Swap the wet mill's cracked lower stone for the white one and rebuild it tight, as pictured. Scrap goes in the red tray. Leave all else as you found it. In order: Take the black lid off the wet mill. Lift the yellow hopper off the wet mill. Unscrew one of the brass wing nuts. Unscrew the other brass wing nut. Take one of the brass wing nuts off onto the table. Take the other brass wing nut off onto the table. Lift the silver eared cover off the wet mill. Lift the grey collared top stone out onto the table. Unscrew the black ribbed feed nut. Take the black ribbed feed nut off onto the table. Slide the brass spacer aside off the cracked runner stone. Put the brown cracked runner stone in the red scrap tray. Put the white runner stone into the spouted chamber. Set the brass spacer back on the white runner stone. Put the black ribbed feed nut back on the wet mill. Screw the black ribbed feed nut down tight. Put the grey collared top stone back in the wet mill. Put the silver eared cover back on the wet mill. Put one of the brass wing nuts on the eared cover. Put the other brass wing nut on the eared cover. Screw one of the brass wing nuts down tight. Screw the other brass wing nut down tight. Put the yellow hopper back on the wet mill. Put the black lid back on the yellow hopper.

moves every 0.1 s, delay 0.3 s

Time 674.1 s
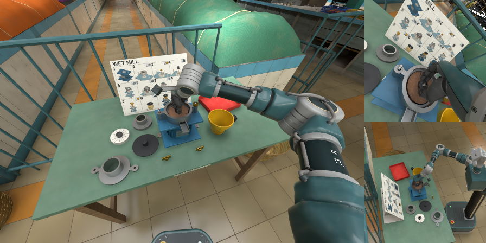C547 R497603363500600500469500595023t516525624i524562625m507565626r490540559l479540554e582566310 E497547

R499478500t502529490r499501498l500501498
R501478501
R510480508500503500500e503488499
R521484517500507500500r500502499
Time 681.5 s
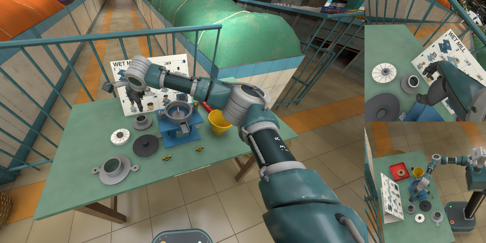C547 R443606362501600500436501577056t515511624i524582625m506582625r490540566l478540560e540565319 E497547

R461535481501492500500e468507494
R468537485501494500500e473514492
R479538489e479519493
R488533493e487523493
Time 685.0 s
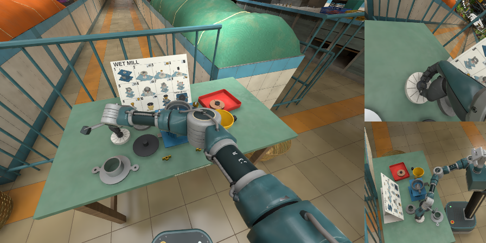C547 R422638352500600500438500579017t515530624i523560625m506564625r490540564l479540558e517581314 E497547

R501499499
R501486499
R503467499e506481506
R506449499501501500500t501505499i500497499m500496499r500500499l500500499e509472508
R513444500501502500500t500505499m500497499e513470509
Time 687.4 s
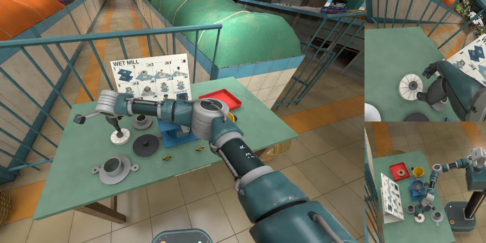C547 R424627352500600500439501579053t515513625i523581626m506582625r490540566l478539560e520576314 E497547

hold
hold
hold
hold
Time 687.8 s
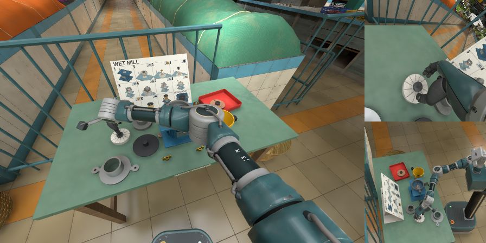C547 R422632352500600500438500579055t515512625i523582626m506582625r490540566l478539560e519578314 E497547

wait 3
R500505499t500504500i500498500m500498500e498499500
R500511499t500506500i500495500m500495500
R500516499m500495500
R500518499i500495500m500495500
R500514499t500509499i500496499m500496499r500500499l501501499
R500509499t500501500i500498500m500498500r499500500l501500500
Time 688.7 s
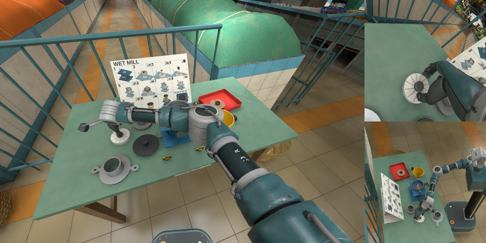C547 R422636352500600500438500579047t515517625i523578626m506579625r490540566l478539560e519579313 E497547

R500504499t500508499i500495499m500495499r500500499l500500499
Rt500497500i500501500m500500501r500500501l500500501
Rt500496500m500501500
R500502499t500495500
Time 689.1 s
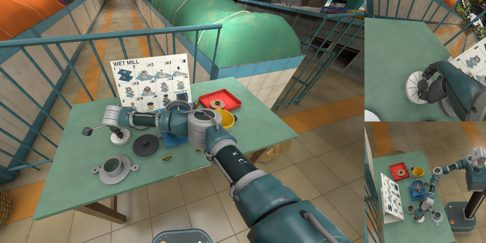C547 R422640352500600500438500579038t515521624i523574625m506575625r490540566l479539559e518582313 E497547

Rt500500501i500498500m500497500
Rt500507500i500492500m500491500
Rt500510500i500489500m500489500r500500499
Rt500511500i500489500m500489500
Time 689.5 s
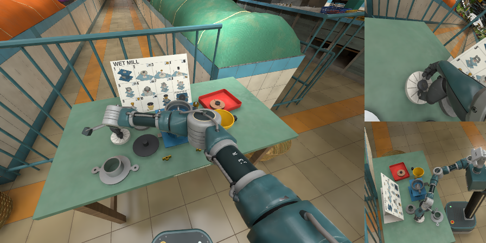C547 R422640352500600500438500579039t515521624i523575625m506574625r490540567l479539560e518582313 E497547

Rt500499500i500496500m500495500
Rt500502499i500501500m500499499
Rt501513497i499497499m500495498r500500499l500500498
Rt502524493i499491497m499491496r500500497
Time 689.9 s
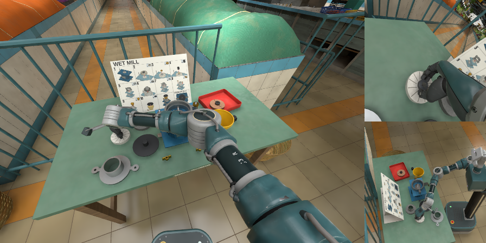C547 R422639352500600500438500579027t515523625i524565625m506565626r490540566l479539560e518582313 E497547

Rt503531490i498487496m499487495l501500497
Rm499486494r500500497
Rr500500497l501501497
Rr500500497
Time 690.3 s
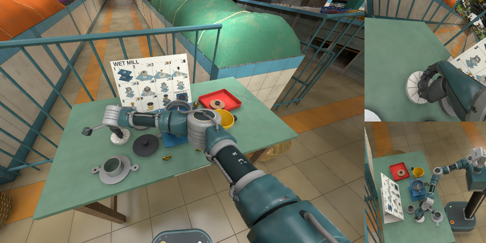C547 R422640352500600500438500579024t515525624i523564625m506565625r490540564l479539558e518582313 E497547

Ri499488496r500500497l500500498
R500500500r500500497l500500498
R500491500
R501479500r500501498l500501498
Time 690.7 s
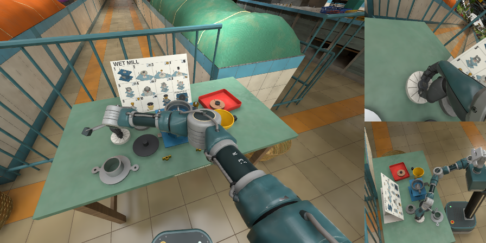C547 R422640352500600500438500578024t515525624i523564625m506565625r490540560l479540555e518582313 E497547

R502461499500500500500t502525492i498489497m500487495l500501498
R506448499500501500500t502528490i498488496m500486494r500501498e507472508
R512443501500502500500r499501499
R520445502500503500500l500501499
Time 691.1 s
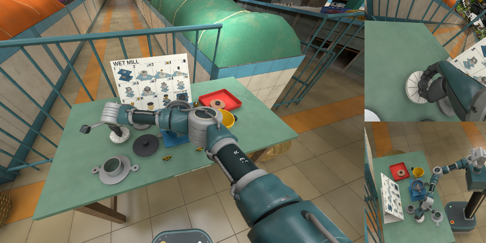C547 R423629352500600500438500579024t515526624i524564625m506565625r491541558l479541552e519578314 E497547

R529451504500505500500t502528491r499502499e526472508
R535455504500506500500e529469508
R541460505500506500500e536474506
R546466505499506499500e537484504
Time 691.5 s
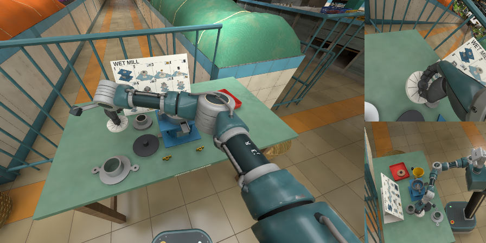C547 R430611353500600500442500581024t515526624i524564625m506565625r490541557l478542551e527567318 E497547

R550469507499506499500e541486501
R551477506499507500500e544488499
R553481507500507500500
R554483507500507499500
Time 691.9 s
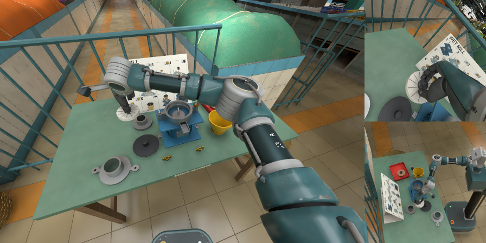C547 R448596356500600500449500586024t515526624i524564625m506565625r490543556l478542551e542558320 E497547

R555489507500507499500
R555492507500507500500
R554497506500507500500e542500488
R550500506499507499500
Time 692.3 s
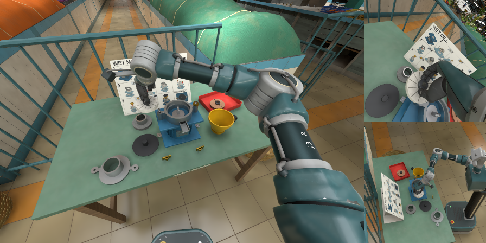C547 R470589359500600500458500591024t515526624i524564625m506565625r490543556l478542551e561554318 E497547

R541504505500505499500
R532508503500504499500
R520509502
R510508500
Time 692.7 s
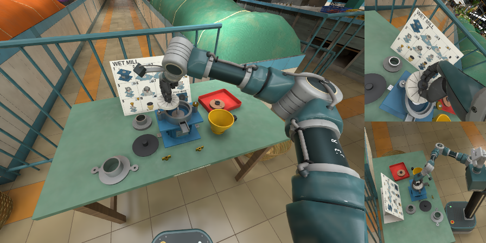C547 R492590362500600500467500594024t515526624i524564625m506565625r490543556l478542551e577556313 E497547

R502505499
hold
hold
hold
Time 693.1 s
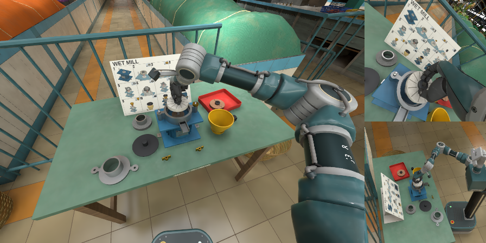C547 R497593363500600500469500595024t515526624i524564625m506565625r490543556l478542551e581558311 E497547

hold
hold
hold
R498498499
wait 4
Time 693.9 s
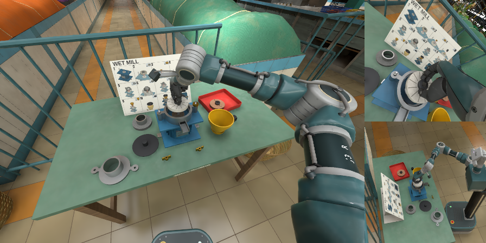C547 R496593363500600500468500595024t515526624i524564625m506565625r490543556l478542551e581558311 E497547

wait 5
R499500498
R500500498500501500500
R500502498
R500503498
R499505498
R499505499
R499505499
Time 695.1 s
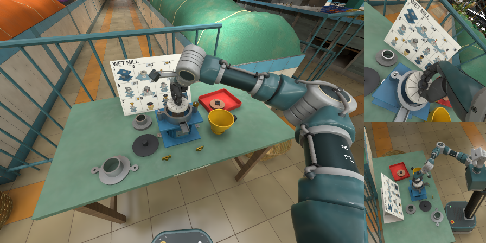C547 R497594363500600500469500595024t515526624i524564625m506565625r490543556l478542551e581559311 E497547

R499504499
R499504498
R499504498
R499505499
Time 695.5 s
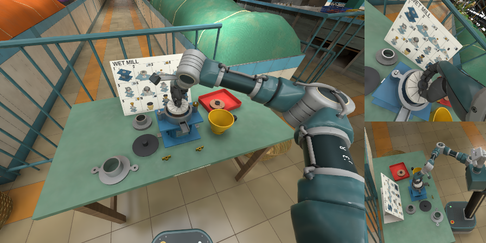C547 R497597363500600500469500595024t515526624i524564625m506565625r490543556l478542551e582560311 E497547

R499505499
R499505499
R499504499
R499504499e502501499
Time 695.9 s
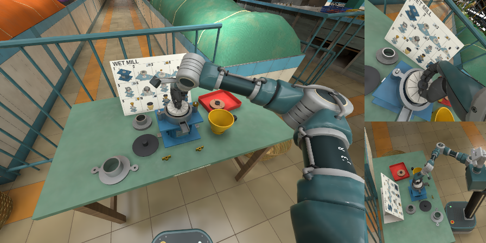C547 R497600362500600500469500595024t515526624i524564625m506565625r490543556l478542551e582561311 E497547

R499504499e502501499
R499504499501500500500e502502499
R499505499e502504499
R499504499e500502500
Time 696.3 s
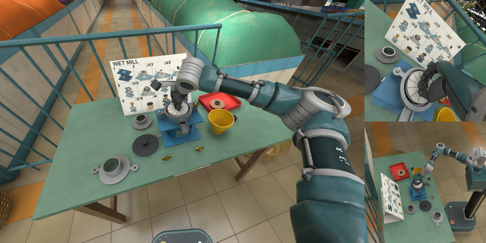C547 R497602362500600500469500595024t515526624i524564625m506565625r490543556l478542551e582563310 E497547

R499504499
R499505499
R499504499
R499505498
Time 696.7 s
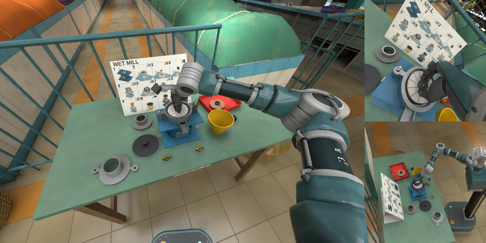C547 R497604363500600501469499595024t515526624i524564625m506565625r490543556l478542551e582563310 E497547

R499504499
R500502499
hold
hold
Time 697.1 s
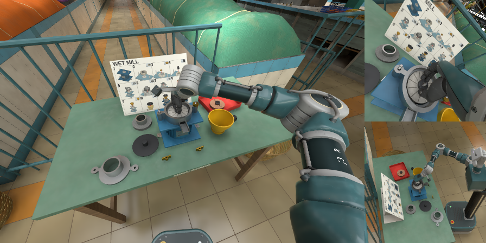C547 R497607362500600501469500595024t515526624i524564625m506565625r490543556l478542551e582564310 E497547

R499500499
Rt501522493i498489496m500488495
Rt500509498i499496499m500495498
R499499499t500499500i500501500m500501500
Rt500499500
R499498498t500499500i500502500m500502500
R499497498t500498500i500502500m500502500
R499496499t500496500i500505500m500505500r500500501l500500501
